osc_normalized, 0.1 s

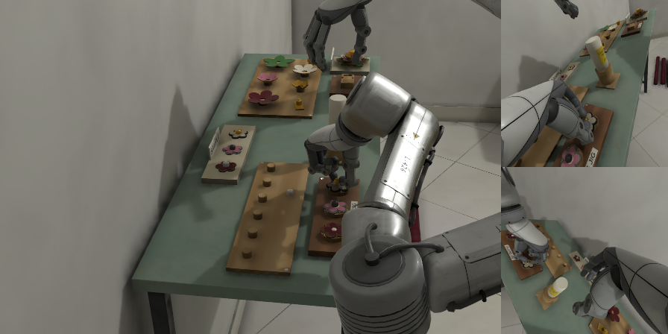R 495 -238 193, 0 0 -100, 92 39 0, 53, tips 13 16 134, 25 86 135, 6 85 136, -11 86 131. L 492 -61 32, -8 -8 -99, -74 67 0, 0, tips 18 -39 122, 19 -63 123, 7 -47 77, -11 -44 68. Camera 488 929 645, 14 -85 -51, -99 -13 -5

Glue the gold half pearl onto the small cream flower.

[0.000, 0.000, 0.000, 0.000, 0.000, 0.000, -0.03, 0.000, 0.000, 0.000, 0.000, 0.000, 0.000, 0.000, 0.000, 0.000, 0.000, 0.000, 0.000, -0.001, 0.003, -0.011, 0.000, 0.000, 0.000, 1.00, 0.000, 0.000, 0.000, 0.000, 0.000, 0.000, 0.000, 0.000, 0.000, 0.000, 0.000, 0.000]
